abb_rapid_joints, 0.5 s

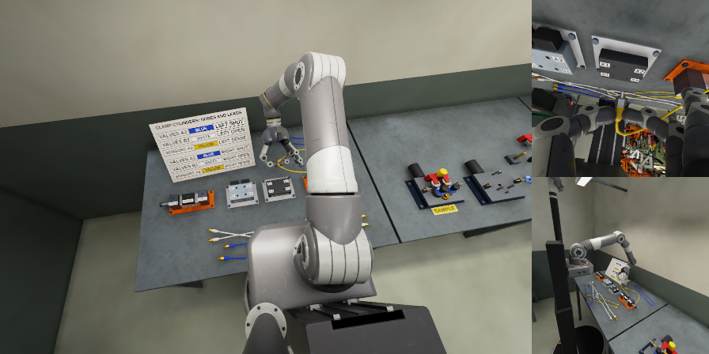R joints 6 66 15 79 -41 97 63, 494 28 146, -70 -4 -72, 14 -99 -9, 6, tips 0 -18 157, 30 101 174, 0 12 159, -30 95 176. Torso joints 979. Base. Head -7 62. Camera 4 148 979, 47 -6 -88, -13 -99 0
MoveAbsJ [6.3,66.4,14.8,79.4,-41.4,96.8,62.5], vmax, fine, tool0;
g_MoveTo 6.3;
Set_thumb [0.0,-17.7,156.7];
Set_index [30.3,101.3,174.0];
Set_middle [0.0,11.9,158.9];
Set_ring [-30.3,94.9,176.0];
Set_torso [979.4];
Set_base [0.0,0.0,0.0];
Set_head [-7.3,62.0];

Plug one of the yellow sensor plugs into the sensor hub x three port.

MoveAbsJ [17.3,72.2,15.0,84.0,-23.1,97.4,71.6], vmax, fine, tool0;
g_MoveTo 0.0;
Set_thumb [0.0,-6.6,150.4];
Set_index [30.3,101.0,174.2];
Set_middle [0.0,-6.5,148.2];
Set_head [-7.5,61.9];
